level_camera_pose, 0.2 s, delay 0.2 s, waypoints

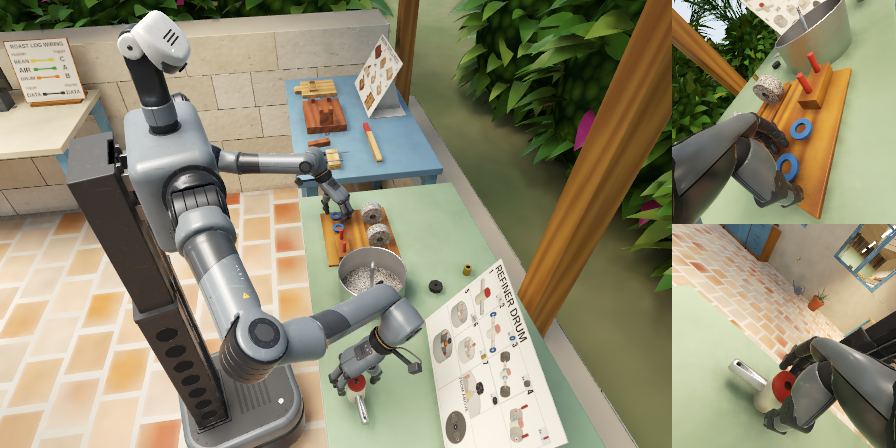R 34 947 473, 0 100 0, -97 0 -24, 62, tips 17 8 124, 27 86 125, 6 86 125, -13 40 66. L -19 982 1127, -1 100 0, -84 0 54, 56, tips 17 -10 124, 27 -83 125, 6 -83 125, -13 -40 67. Base. Camera 1011, -1 67 74, 100 2 0
R508737368500600500403500476062t500500500i500500500m500500500r500500500 L495746532499600500416500554056t500500500i500500500m500500500r500500500 B500500500

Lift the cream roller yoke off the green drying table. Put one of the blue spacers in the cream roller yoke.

R508737368500600500403500477052t500505500i500495500m500495500 L495745532500600500416500554047t500496500i500505500m500505500
